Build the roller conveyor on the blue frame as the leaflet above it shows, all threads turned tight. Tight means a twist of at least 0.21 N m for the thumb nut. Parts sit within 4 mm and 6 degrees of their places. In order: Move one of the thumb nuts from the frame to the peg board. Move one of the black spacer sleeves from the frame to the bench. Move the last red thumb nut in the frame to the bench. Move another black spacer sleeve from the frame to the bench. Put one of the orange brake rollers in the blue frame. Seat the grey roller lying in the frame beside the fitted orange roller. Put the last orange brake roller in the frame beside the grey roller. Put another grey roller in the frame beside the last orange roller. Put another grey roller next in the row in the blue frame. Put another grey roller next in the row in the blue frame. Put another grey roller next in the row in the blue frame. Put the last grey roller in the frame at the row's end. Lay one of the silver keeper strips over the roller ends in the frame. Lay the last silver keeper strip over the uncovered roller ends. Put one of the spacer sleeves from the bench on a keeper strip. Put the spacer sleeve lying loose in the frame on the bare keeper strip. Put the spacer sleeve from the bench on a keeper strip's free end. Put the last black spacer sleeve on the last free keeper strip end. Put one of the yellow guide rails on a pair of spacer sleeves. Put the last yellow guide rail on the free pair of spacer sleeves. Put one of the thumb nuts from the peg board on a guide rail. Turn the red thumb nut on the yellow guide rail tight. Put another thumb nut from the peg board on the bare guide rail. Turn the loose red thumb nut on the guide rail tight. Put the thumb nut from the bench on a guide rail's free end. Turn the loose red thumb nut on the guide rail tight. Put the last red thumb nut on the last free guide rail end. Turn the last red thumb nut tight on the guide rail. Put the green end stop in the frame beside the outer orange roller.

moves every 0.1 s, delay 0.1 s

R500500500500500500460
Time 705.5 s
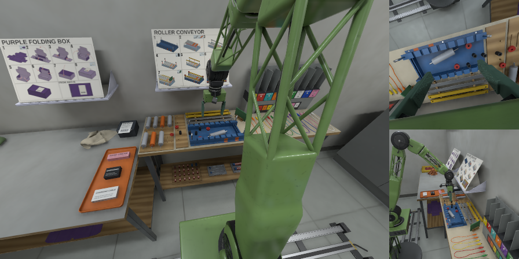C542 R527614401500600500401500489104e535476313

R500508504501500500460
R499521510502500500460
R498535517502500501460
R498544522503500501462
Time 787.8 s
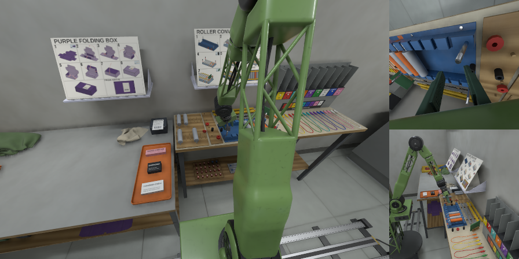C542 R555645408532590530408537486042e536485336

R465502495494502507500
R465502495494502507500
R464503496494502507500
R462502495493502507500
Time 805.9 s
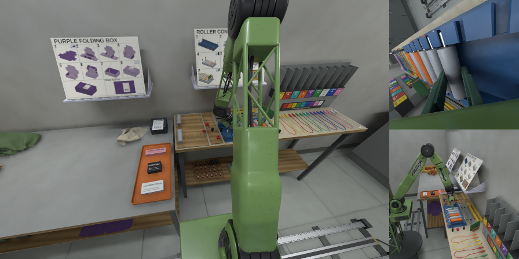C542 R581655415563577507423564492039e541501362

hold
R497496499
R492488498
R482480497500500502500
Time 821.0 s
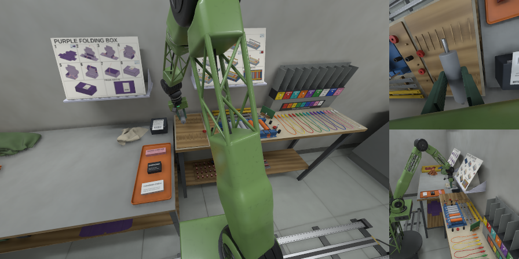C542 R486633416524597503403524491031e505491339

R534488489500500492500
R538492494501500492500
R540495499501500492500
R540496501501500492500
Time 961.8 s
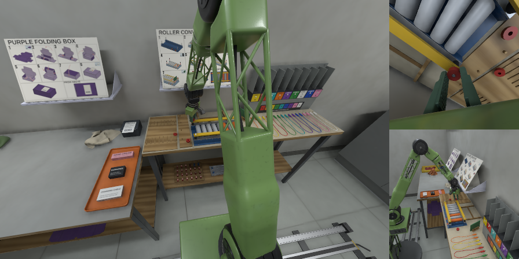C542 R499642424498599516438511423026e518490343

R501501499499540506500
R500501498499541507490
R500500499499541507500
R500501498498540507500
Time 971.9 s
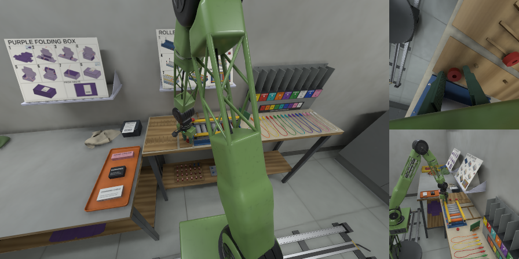C542 R491660390507599508422500562039e505492341

R500500500500500501479
hold
R500500500500500500500
hold
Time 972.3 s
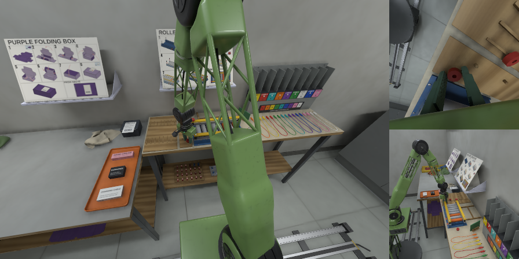C542 R491660391506600508422500562025e505492341

hold
hold
R500499500
R500490500500497500490
R500481500500494500500
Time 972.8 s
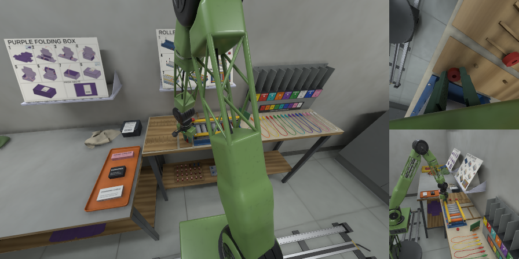C542 R491660390506599508422500562025e506491340

R501479500500488500500
R501482500500483500500
R500484500500481500500
R500483500500481500500
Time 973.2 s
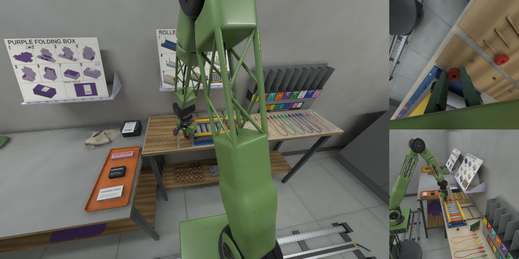C542 R491651390505599509411500545025e510486332

R501485501500481500500
R502484500500481500500
R502485500500481500500
R503486500500481500500
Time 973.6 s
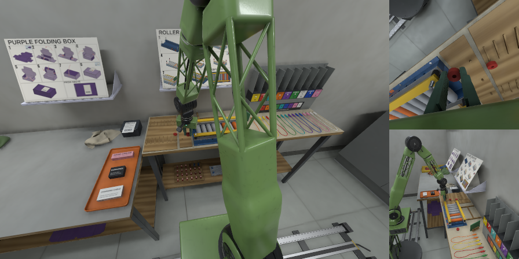C542 R491644391502599510402500518025e513483327

R505487499500481500500
R507488499500481500500
R508489499500481500500
R509489498500480500500
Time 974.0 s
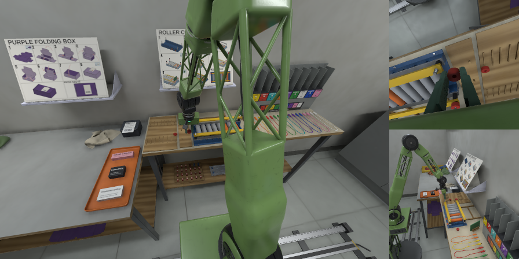C542 R494639390499599510401500489025e517480321

R510490498500480500500
R510491499500481500500
R510492498500482499500
R511493498500484499500
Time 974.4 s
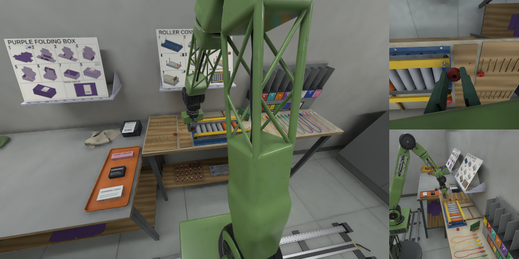C542 R498634389496599510408500461025e522478318

R509494498500486500500
R508495499500489500500
R506497499500492500500
R504498500500495500500
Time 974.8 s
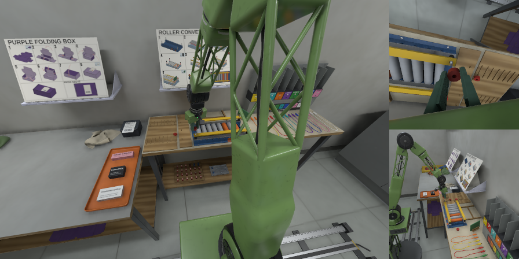C542 R502632388495599509417500444025e524477315

hold
hold
hold
hold
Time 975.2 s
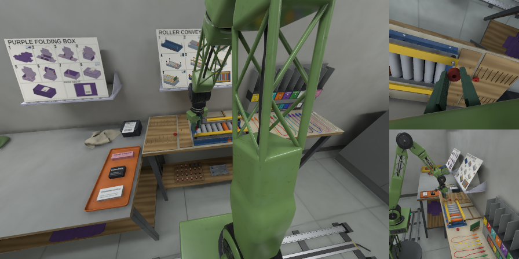C542 R502632388494599509419500441025e525477315

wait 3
R500503500
R501508500
R501514500
R500518500
R500518500
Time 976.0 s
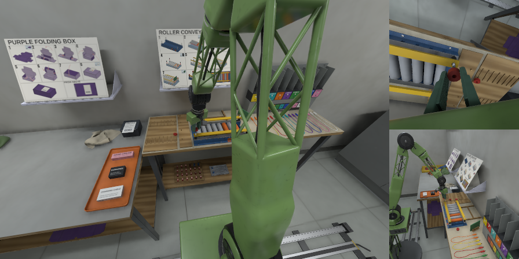C542 R503636388494599509419500441025e523479320

R500514500
R500510500
R500508500
hold
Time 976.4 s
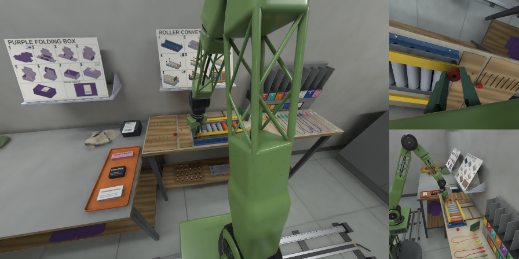C542 R503642388494599508419500441025e522481324

hold
R500503500499516501500
R500503500498533503500
R499503499498539504500
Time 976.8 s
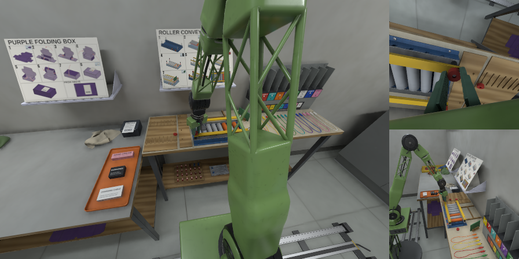C542 R503642388495599509411500455025e522481324

R499503499497540504500
R499502499497541505500
R499502499497541505500
R499502499497540505500
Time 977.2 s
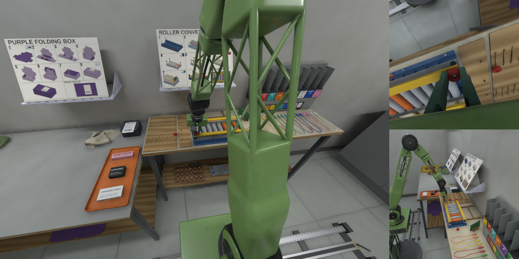C542 R502642388496599510401495513025e521481324

R499502499497540506500
R499502499497541506500
R499502499498541505500
R499502499498541505500
